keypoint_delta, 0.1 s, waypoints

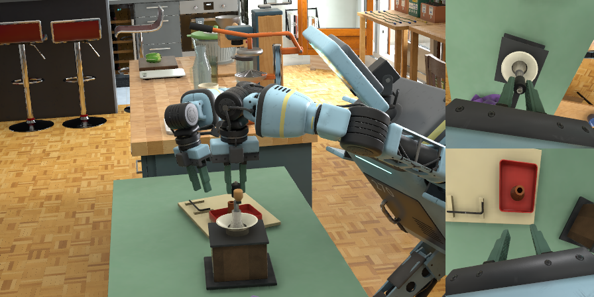R -89 709 1940, 22 98 -4, 61 -17 -78, 40. L 5 619 1677, 0 100 1, 99 0 11, 22. Base. Camera 1626, -1 30 96, 100 4 0

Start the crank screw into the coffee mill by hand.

R468520535555482531486505505 L500500500479500498522500502 B500500500
